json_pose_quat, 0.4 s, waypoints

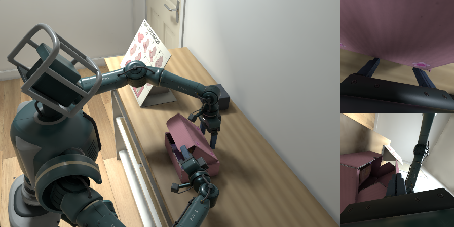R 446 -95 153, 1 100 1, -51 0 86, 2. L 598 23 61, 0 -9 -100, 2 100 -9, 90. Base. Camera 95 -878 989, 27 74 -62, 95 -32 4
{"right": {"position": [0.446, -0.095, 0.153], "rotation": [0.191, -0.186, 0.680, 0.683], "gripper": 0.002}, "left": {"position": [0.598, 0.023, 0.061], "rotation": [0.002, -0.008, -0.999, 0.046], "gripper": 0.090}, "base": [0.000, 0.000, 0.000]}

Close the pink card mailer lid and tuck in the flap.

{"right": {"position": [0.443, -0.095, 0.167], "rotation": [0.098, -0.092, 0.698, 0.703], "gripper": 0.022}}
